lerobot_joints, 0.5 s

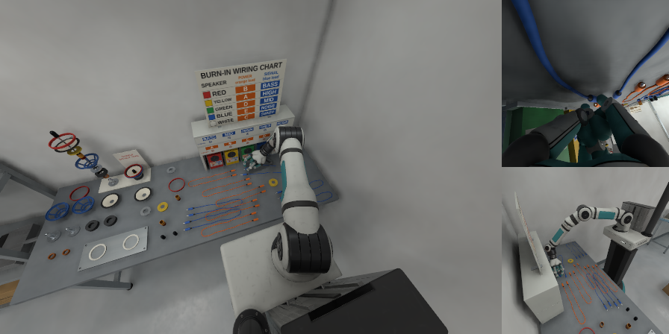R joints 20 77 63 44 61 -151, 673 -56 4, 3 63 -77, -22 76 61, 44, tips 0 33 67, -11 14 90, 17 23 147, -17 23 147, 17 5 83. Torso joints 780. Base. Camera 14 161 919, 57 -20 -80, -33 -94 0
{"j1.pos": 19.7, "j2.pos": 77.1, "j3.pos": 63.4, "j4.pos": 43.9, "j5.pos": 61.1, "j6.pos": -151.1, "grip.pos": 28, "thumb_x.pos": 0.0, "thumb_y.pos": 33.3, "thumb_z.pos": 66.7, "index_x.pos": -11.5, "index_y.pos": 13.9, "index_z.pos": 90.1, "middle_x.pos": 16.6, "middle_y.pos": 22.7, "middle_z.pos": 146.8, "ring_x.pos": -16.9, "ring_y.pos": 22.6, "ring_z.pos": 146.9, "little_x.pos": 16.7, "little_y.pos": 4.7, "little_z.pos": 83.0, "t1.pos": 780.0, "forward.pos": 0.0, "left.pos": 0.0, "turn_left.pos": 0.0}

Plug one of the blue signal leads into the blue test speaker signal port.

{"j1.pos": 19.6, "j2.pos": 77.2, "j3.pos": 63.3, "j4.pos": 43.9, "j5.pos": 61.2, "j6.pos": -151.1, "grip.pos": 7, "thumb_x.pos": 0.0, "thumb_y.pos": 30.2, "thumb_z.pos": 96.6, "index_x.pos": 5.9, "index_y.pos": -2.1, "index_z.pos": 23.6, "middle_x.pos": 4.8, "middle_y.pos": 6.8, "middle_z.pos": 139.8, "ring_x.pos": -1.0, "ring_y.pos": 2.5, "ring_z.pos": 137.6, "little_x.pos": -4.7, "little_y.pos": 4.8, "little_z.pos": 19.5, "t1.pos": 779.9, "forward.pos": -0.1, "left.pos": 0.0, "turn_left.pos": 0.0}
